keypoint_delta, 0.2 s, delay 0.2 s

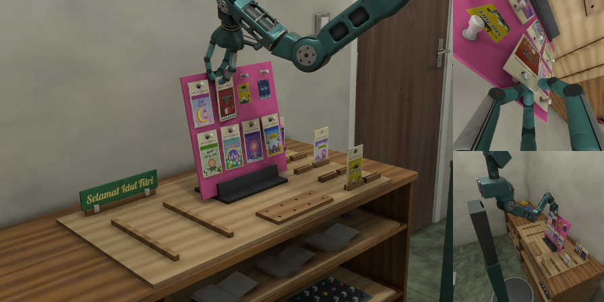R -41 301 1671, -34 94 7, -38 -7 -92, 13, tips 0 -9 153, 24 14 153, -8 4 153. Base. Camera 676, -1 30 95, 100 4 0

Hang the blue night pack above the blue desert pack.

R522488477484489520485493529t500501500i500500499m502499500 B500500500
